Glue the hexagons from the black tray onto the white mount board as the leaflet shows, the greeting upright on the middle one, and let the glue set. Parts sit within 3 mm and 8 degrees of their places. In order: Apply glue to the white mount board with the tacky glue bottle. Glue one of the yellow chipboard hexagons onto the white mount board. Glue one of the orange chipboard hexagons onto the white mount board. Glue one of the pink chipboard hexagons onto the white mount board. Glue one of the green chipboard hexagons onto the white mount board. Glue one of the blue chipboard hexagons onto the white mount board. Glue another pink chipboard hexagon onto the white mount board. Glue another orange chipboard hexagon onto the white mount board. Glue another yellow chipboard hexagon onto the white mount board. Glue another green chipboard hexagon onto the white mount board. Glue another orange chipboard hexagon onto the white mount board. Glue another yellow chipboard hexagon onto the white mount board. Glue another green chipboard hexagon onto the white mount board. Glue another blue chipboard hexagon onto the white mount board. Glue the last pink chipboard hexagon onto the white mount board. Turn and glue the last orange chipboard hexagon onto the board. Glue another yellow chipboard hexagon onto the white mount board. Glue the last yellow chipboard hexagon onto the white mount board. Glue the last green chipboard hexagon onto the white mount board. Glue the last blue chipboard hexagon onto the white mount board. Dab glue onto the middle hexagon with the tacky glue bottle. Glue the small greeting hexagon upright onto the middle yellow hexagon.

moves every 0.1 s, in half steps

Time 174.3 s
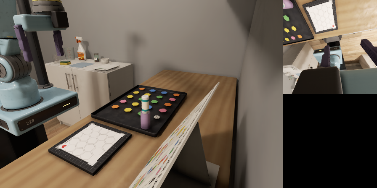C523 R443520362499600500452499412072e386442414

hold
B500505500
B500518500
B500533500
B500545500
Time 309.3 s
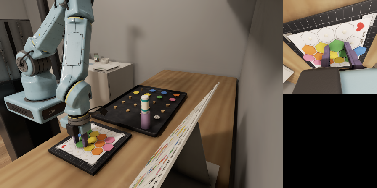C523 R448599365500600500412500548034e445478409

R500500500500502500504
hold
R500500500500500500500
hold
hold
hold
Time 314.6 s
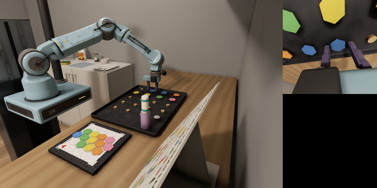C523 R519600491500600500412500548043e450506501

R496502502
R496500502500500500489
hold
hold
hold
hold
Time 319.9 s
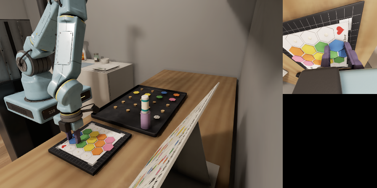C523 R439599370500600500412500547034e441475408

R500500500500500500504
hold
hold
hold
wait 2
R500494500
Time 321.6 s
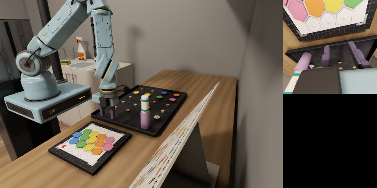C523 R469590398500600500412500547043e448473441

R581500572
R581500572
R581502572
R583500571
R584500569502500499500e515538558
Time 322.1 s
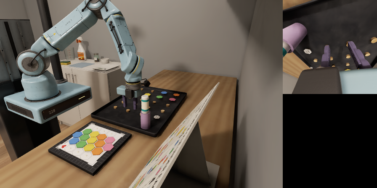C523 R491590418500600499412500547043e453480460

R587500569
R587500569
R586500568
R585500566
R587500565
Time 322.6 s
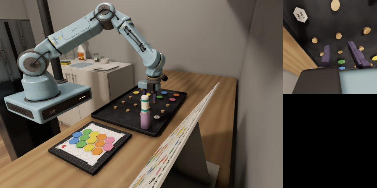C523 R515590436500600500412500548043e457492472

R588500564
R588502564
R588504564
R582510556
R576516550
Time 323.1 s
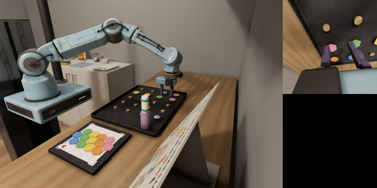C523 R538592453500600499412500548043e464508475

R557522535
R534522521
R515514508502500499500
R507508501
hold
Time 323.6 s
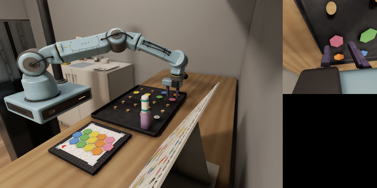C523 R545595457500600500412500548043e468520472

hold
hold
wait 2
R502512499
R502522499
R502522499
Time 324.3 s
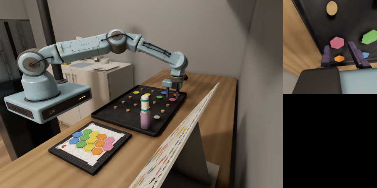C523 R545598457500600500412500548043e468521471

R500512500
R498506501
hold
R498500501
R498500501500500500489
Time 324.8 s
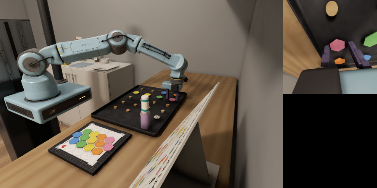C523 R545600457500600500412500548043e468522471

hold
R500500500
hold
hold
R500500500500500500497
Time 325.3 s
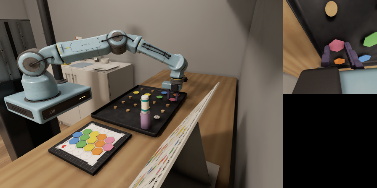C523 R545600457500600500412500548034e468522472

hold
hold
R500490500
R497480499
R485470492
R467466486
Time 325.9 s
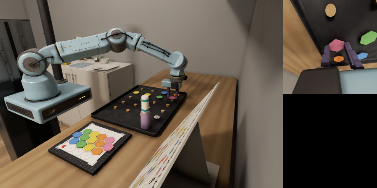C523 R543596456500600500412500548034e467518472

R444468475e470430529
R425474465
R413484456
R409492449
R408498442
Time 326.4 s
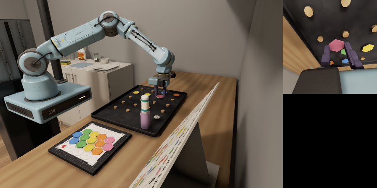C523 R523590446501600500412500547034e459498477

R411500439
R414500432
R420500429
R425500427
R425500422498502501500
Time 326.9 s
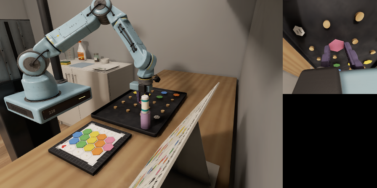C523 R501590428500600500412500547034e454484468

R430500419e495476453
R434500415
R440502412
R442500408
R447502408
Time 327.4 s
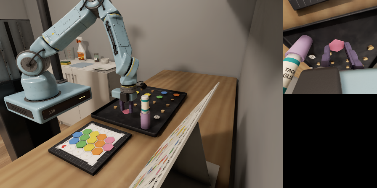C523 R483590406500600500412500548034e453478452

R451502404
R458508409
R464514415
R475520436
R485524458
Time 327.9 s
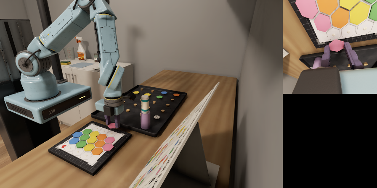C523 R473593383500600500412500548034e453480432

R493518479
R498508492
hold
hold
hold
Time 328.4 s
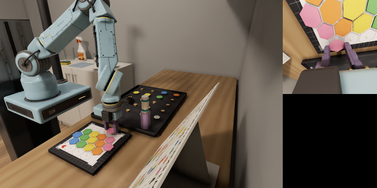C523 R472596380500600500412500548034e454481429

hold
hold
R499510498
R498518496
R498518496
R500512500
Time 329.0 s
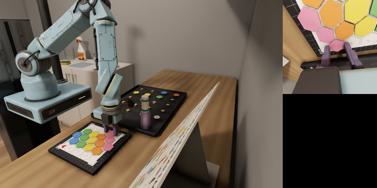C523 R471599380500600500412500548034e455483428

hold
hold
hold
R500500500500500500504
hold
hold
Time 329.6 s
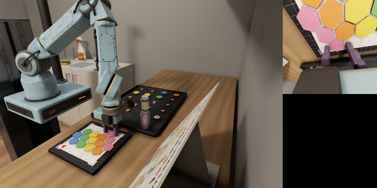C523 R472599380500600500412500548038e455483428

hold
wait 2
R500492500
R499484503500502500505
R498474517500506500500
R497468538500512500500
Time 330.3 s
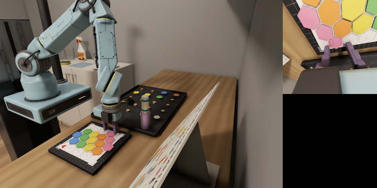C523 R471596381500600500413500550038e454481430

R506468567500518500500
R519476592500524500500e495484593
R535486599500526500500
R544494596500524500500
R555500591501524502500
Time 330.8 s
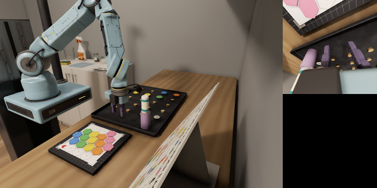C523 R476590401500600500424500565043e452478453

R564500591501526502500
R568500586500526500500
R572500584502524499500
R573502579502524499500
R576502575500526500500
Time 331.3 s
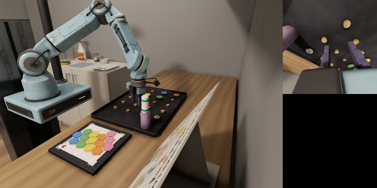C523 R496590427500600500444500583043e454487473

R578500574500526500500
R582500574500524500500
R580500571502524499500e511556542
R582500570501524497500e513558534
R584500569499524498500
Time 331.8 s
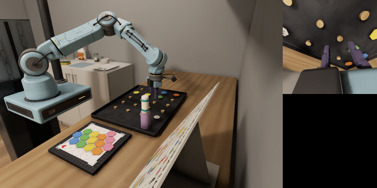C523 R516590445499600500463500593043e457501485

R585500566500524500500
R584502564502526499500
R585502561502524499500
R575508555500522500500
R565512545500518500500
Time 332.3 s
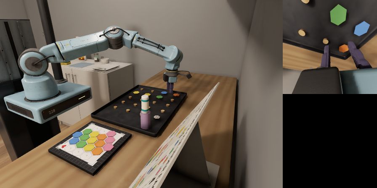C523 R540591464499600500487500599043e464519483

R555516534501516497500
R541522526501512497500
R525522514502508499500
hold
R504504498
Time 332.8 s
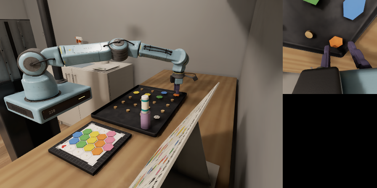C523 R549596470499600500497500600043e469532475

hold
hold
hold
hold
hold
R501512497
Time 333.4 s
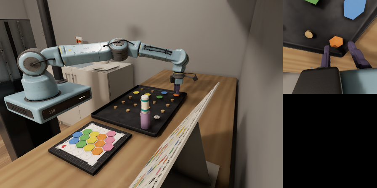C523 R549596470500600500497500600043e469532475

R502522495500502500500
R502522495
R500514500
hold
R500502504
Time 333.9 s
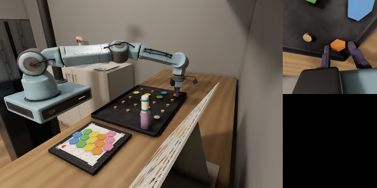C523 R550600470500600500498500600043e469534474

hold
R501500502500500500489
R500500500
hold
hold
hold
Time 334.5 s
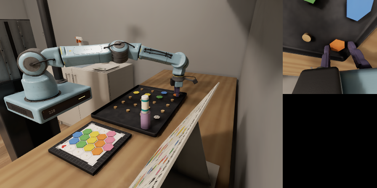C523 R550600470500600500498500600043e469534474

hold
hold
hold
hold
R500500500500500500497
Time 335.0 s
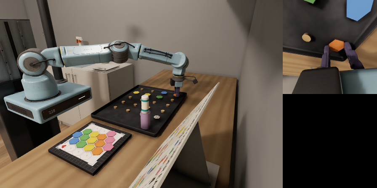C523 R550600470500600500498500600034e469534474

hold
hold
R500490500
R497480499500498500500
R488470490500494500500
R474466477500488500500
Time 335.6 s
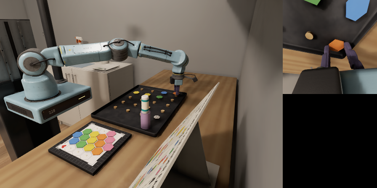C523 R549597470500600500497500600034e468530476

R459468465499484498500
R445478457499482498500e472434545
R436484448498480501500
R427490439498478501500
R420496431498476501500
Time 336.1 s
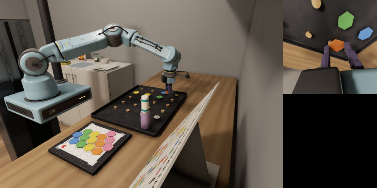C523 R534590457501600500478500598034e461512485

R417500429500474500500
R420500427501474502500
R421500424498476501500
R421500424498476501500
R422500426498474501500
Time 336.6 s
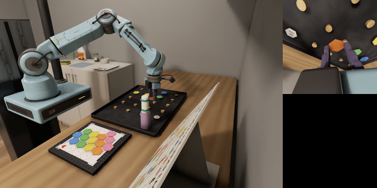C523 R512590438500600500455500589034e456496480

R425500422498474501500
R425500422500476500500
R426500419500476500500e494462442
R426500419499474503500
R427500419499474503500
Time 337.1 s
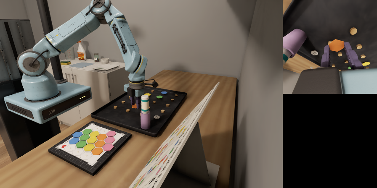C523 R491590416500600500435500576034e454484465

R430500419500476500500
R430500419500476500500
R430502419498474501500
R432504418498476501500
R436510423500478500500
